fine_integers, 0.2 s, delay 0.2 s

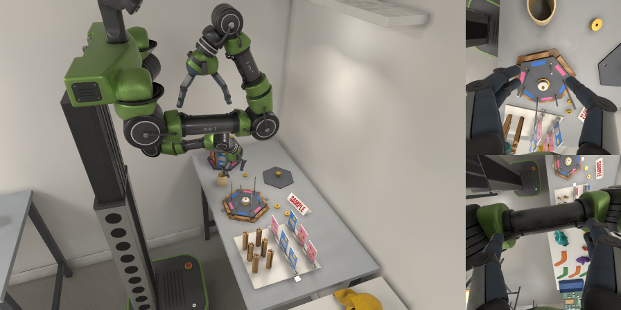R 268 -210 1612, 0 0 -100, 100 0 0, 126, tips 0 -75 146, 12 74 147, -12 74 147. L 455 126 1020, 0 0 -100, 95 30 0, 72, tips 0 45 146, 12 -44 146, -12 -44 147. Base. Camera 151 -1022 2020, 20 77 -60, 97 -24 1
26799,-21014,161194,-22200,-22201,21,12610,0,-7485,14559,1151,7362,14674,-1151,7362,14674,45453,12564,101996,18542,25295,-33,7163,0,4496,14577,1151,-4363,14635,-1151,-4390,14653,0,0,0

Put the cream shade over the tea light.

26798,-20996,161200,-22216,-22217,10,12610,0,-7483,14560,1151,7360,14675,-1152,7360,14675,41486,21506,96153,18134,25628,16,7211,0,4525,14577,1151,-4401,14636,-1151,-4434,14649,3,-5,-1
